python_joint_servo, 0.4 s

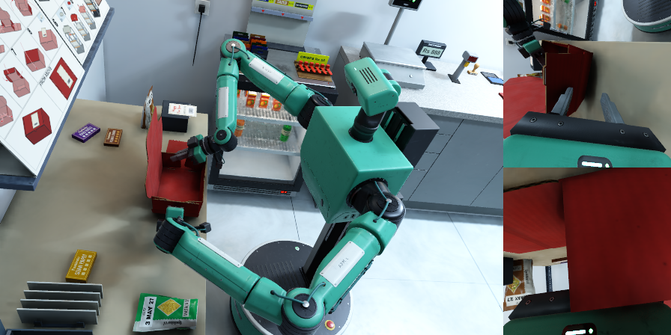R joints 107 51 -127 132 -157 79 -67, 583 -266 58, 82 -19 -54, 23 97 0, 2. L joints 82 35 -84 84 -53 64 -156, 629 47 82, -19 -74 -64, 16 62 -77, 55. Torso joints 547. Base. Camera 804 819 1052, -33 -67 -66, -94 28 20
right.servo_j([1.861, 0.888, -2.221, 2.297, -2.748, 1.375, -1.174])
right.gripper.move(0.002)
left.servo_j([1.424, 0.619, -1.471, 1.473, -0.918, 1.122, -2.730])
left.gripper.move(0.055)
torso.move(0.547)
base.move(0.000, 0.000, 0.000)

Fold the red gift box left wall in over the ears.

right.servo_j([1.847, 0.881, -2.230, 2.295, -2.789, 1.395, -1.157])
right.gripper.move(0.001)
left.servo_j([1.473, 0.516, -1.520, 1.505, -0.985, 1.053, -2.592])
torso.move(0.546)
